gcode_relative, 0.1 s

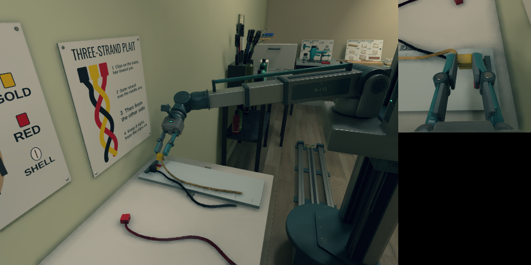R 701 463 868, -1 86 -51, 100 1 -1, 21. Base. Camera 314 1060 1271, 34 -83 -43, -93 -37 -2

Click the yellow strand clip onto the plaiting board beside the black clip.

G91 G1 X3.9 Y0.4 Z-6.9 A0.0 B0.0 C0.0 S0.4
